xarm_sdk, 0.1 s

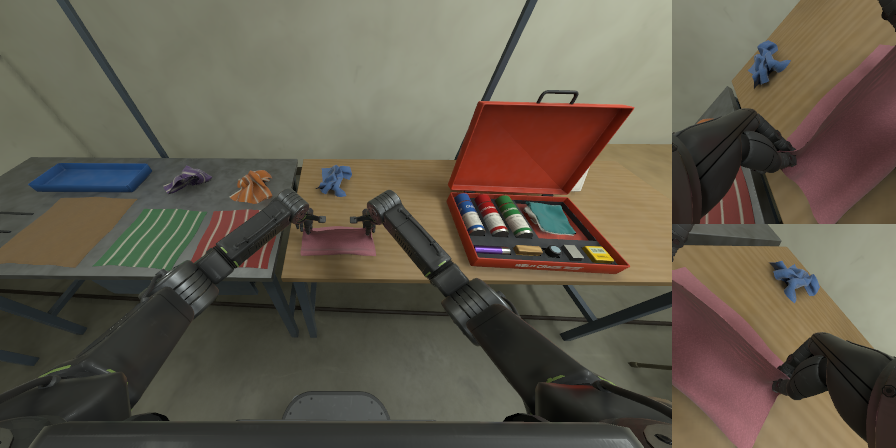R 615 -104 47, -13 -1 -99, 99 8 -13, 0, tips 11 32 105, 18 39 104, 4 41 107, -10 38 102, -23 75 92. L 618 94 47, -12 1 -99, -99 10 12, 0, tips 13 -33 105, 19 -40 105, 3 -40 107, -10 -38 102, -23 -39 92. Base. Head 0 49. Camera 133 0 636, 66 0 -75, 0 -100 0
right.set_servo_cartesian([615.1, -103.8, 46.5, -172.8, -0.2, 94.5])
right.set_gripper_position(0)
right.move_thumb(11.0, 31.6, 104.9)
right.move_index(18.4, 38.6, 104.3)
right.move_middle(3.9, 41.3, 106.7)
right.move_ring(-10.5, 37.8, 101.9)
right.move_little(-23.5, 74.9, 91.8)
left.set_servo_cartesian([618.4, 94.5, 46.5, 172.8, -0.1, -95.5])
left.set_gripper_position(0)
left.move_thumb(12.6, -33.0, 105.4)
left.move_index(18.8, -40.0, 104.7)
left.move_middle(3.0, -40.1, 106.6)
left.move_ring(-10.5, -38.2, 102.2)
left.move_little(-23.5, -39.5, 91.8)
base.move(0.0, 0.0, 0.0)
head.move(0.1, 48.8)

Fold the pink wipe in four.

right.set_servo_cartesian([627.7, -104.3, 28.8, -169.2, 0.0, 94.5])
right.move_thumb(13.3, 45.9, 100.0)
right.move_index(17.0, 32.8, 101.6)
right.move_middle(4.1, 34.6, 103.2)
right.move_ring(-10.5, 37.9, 102.0)
right.move_little(-23.3, 75.2, 92.0)
left.set_servo_cartesian([631.5, 94.9, 29.3, 169.0, 0.0, -95.5])
left.move_thumb(13.7, -48.4, 100.0)
left.move_index(17.3, -33.4, 101.9)
left.move_middle(3.8, -34.4, 103.6)
left.move_little(-23.4, -39.5, 91.8)
base.move(0.1, -0.2, 0.0)
head.move(0.2, 48.7)
